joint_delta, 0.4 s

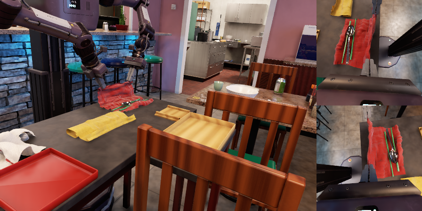R joints 63 40 -106 128 -39 -29 -114, 242 26 93, 0 51 -86, 100 0 0, 2. L joints 65 92 -109 131 -39 1 -153, 250 220 95, 1 -51 -86, -100 -1 -1, 2. Torso joints 809. Base. Camera 987 -743 379, -47 82 -33, 85 52 8

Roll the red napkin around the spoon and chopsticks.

R461496469507545450463501 L459515470509550475457501 B500500500
